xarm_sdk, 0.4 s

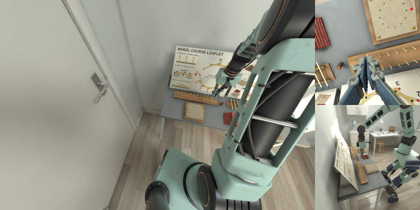R 519 46 121, 1 -1 -100, -27 96 -1, 1. Camera -18 168 647, 48 26 -84, 47 -88 0
arm.set_servo_cartesian([518.8, 46.2, 120.6, -179.3, 0.2, -164.5])
arm.set_gripper_position(7)

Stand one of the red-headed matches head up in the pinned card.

arm.set_servo_cartesian([447.9, 115.9, 119.9, -179.4, -0.1, -164.4])
arm.set_gripper_position(0)
